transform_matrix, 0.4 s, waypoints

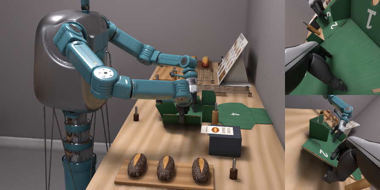R 528 -208 51, 4 27 -96, 14 95 27, 13, tips 16 20 106, 19 52 107, 6 43 74. L 555 63 14, 7 1 -100, -27 96 -1, 64, tips 13 9 124, 13 -95 126, 6 -44 64. Base. Camera 589 -1724 593, -15 95 -28, 99 15 0
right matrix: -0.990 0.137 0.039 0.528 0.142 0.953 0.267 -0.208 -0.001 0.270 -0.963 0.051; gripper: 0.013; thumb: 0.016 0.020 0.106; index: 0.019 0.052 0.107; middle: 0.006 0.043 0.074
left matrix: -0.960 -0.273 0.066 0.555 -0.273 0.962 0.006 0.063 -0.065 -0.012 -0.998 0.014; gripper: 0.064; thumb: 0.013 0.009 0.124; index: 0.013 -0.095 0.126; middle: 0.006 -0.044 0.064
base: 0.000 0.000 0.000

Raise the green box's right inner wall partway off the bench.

right matrix: -0.992 0.124 0.017 0.528 0.126 0.981 0.147 -0.190 0.002 0.148 -0.989 0.089; gripper: 0.000; thumb: 0.018 0.040 0.101; index: 0.022 0.036 0.099; middle: 0.006 0.043 0.068
left matrix: -0.962 -0.269 0.049 0.552 -0.269 0.963 0.017 0.065 -0.051 0.003 -0.999 -0.002; gripper: 0.048; thumb: 0.015 -0.001 0.126; index: 0.016 -0.093 0.127
base: 0.000 0.000 0.001
